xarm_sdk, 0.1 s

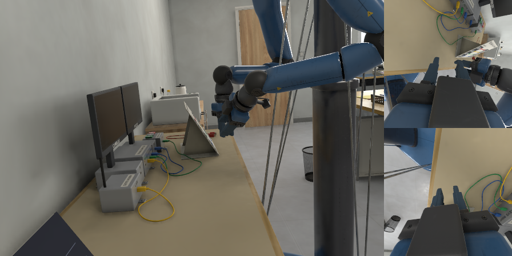R 242 -108 142, 0 0 -100, 91 43 0, 27. L 257 40 202, 42 -64 -64, 0 -71 71, 44. Base. Camera 310 1061 411, 5 -98 -20, -100 -4 -9
right.set_servo_cartesian([242.1, -108.4, 142.0, 179.9, 0.2, 115.2])
right.set_gripper_position(241)
left.set_servo_cartesian([256.6, 40.3, 201.9, 132.2, -17.2, 18.3])
left.set_gripper_position(395)
base.move(0.0, 0.0, 0.0)

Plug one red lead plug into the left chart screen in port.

right.set_servo_cartesian([242.2, -110.0, 141.9, 179.8, 0.0, 115.2])
left.set_servo_cartesian([256.7, 38.6, 202.0, 132.3, -17.2, 18.3])
base.move(-2.2, -24.2, 0.0)
